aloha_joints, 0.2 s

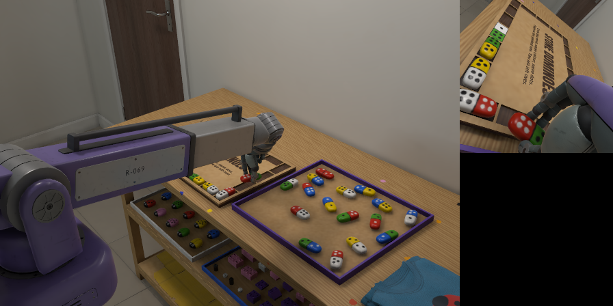R joints -5 76 188 36 -62 -76, 727 168 67, 1 -1 -100, 38 92 -1, 24, tips 15 26 122, 24 66 123, 6 65 123, -8 28 65, -17 31 57. Torso joints 688. Base. Camera -158 -793 883, 56 67 -49, 74 -67 -6
[-0.095, 1.332, 0.188, 0.631, -1.082, -1.321, 0.26, 0.015, 0.026, 0.122, 0.024, 0.066, 0.123, 0.006, 0.065, 0.123, -0.008, 0.028, 0.065, -0.017, 0.031, 0.057, 0.688, 0.000, 0.000, 0.000]

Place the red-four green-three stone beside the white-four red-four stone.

[-0.118, 1.330, 0.218, 0.663, -1.213, -1.500, 0.10, 0.016, 0.038, 0.118, 0.023, 0.061, 0.122, 0.006, 0.057, 0.120, -0.009, 0.029, 0.063, -0.016, 0.031, 0.058, 0.688, 0.000, 0.000, 0.000]
